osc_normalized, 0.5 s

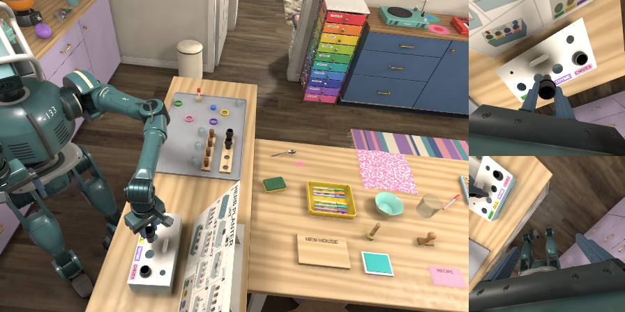R 383 -165 378, 0 0 -100, 0 -100 0, 110. L 554 73 173, -3 0 -100, -2 -100 0, 30. Base. Camera 1055 -180 1084, -42 55 -72, 74 66 7

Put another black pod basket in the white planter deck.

[0.000, 0.000, 0.000, 0.000, 0.000, 0.000, -1.00, 0.114, -0.147, -0.091, 0.002, -0.002, -0.087, 0.52, 0.000, 0.000, 0.000]
